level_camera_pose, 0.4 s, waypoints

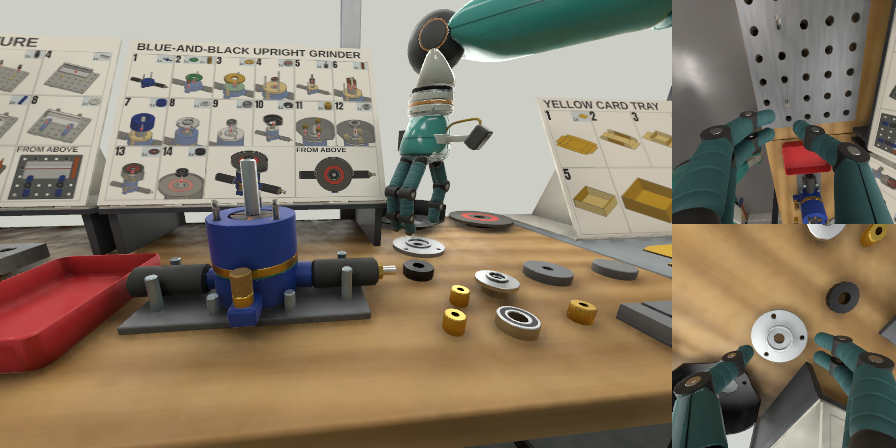R 132 95 369, 0 100 0, -77 0 -64, 67, tips 0 -43 146, 12 41 147, -12 41 147. L -479 -47 132, 0 100 0, 7 0 100, 19, tips 0 19 145, 12 -18 146, -12 -18 147. Base. Head -6 16. Camera 148, 0 27 96, 100 0 0
R533524342500600500423500436067t500500500i500500500m500500500 L380488283500600500507500600019t500500500i500500500m500500500 B500500500 E500500

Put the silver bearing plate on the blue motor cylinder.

R534532343 Lt500501500i500499500
